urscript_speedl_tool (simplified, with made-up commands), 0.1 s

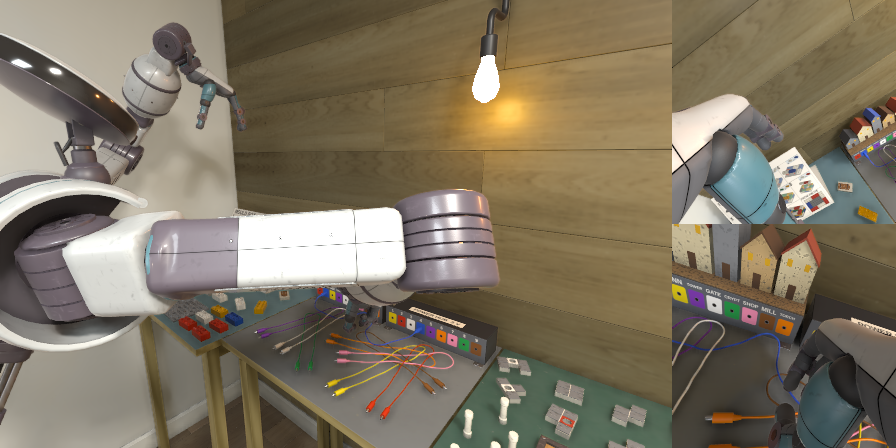R 55 525 911, -23 96 15, 73 7 68, 8, tips 24 38 133, 26 79 135, 9 55 93. L -358 -78 1108, 0 100 0, -69 0 -73, 119, tips 21 14 152, 30 -130 154, 6 -130 154. Base. Camera 570, 0 22 98, 100 2 0

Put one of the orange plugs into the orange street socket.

right: speedl(in_tool([0.072, -0.025, 0.054, 0.18, -0.12, -0.78]), a=5)
right: rq_move(238)
right: set_thumb([0.000, 0.000, 0.000])
right: set_index([0.000, 0.000, 0.000])
right: set_middle([0.000, 0.000, 0.000])
left: speedl(in_tool([0.000, 0.000, 0.000, 0.00, 0.00, 0.00]), a=5)
left: rq_move(0)
left: set_thumb([0.000, 0.000, 0.000])
left: set_index([0.000, 0.000, 0.000])
left: set_middle([0.000, 0.000, 0.000])
set_base([0.000, 0.000, 0.00])
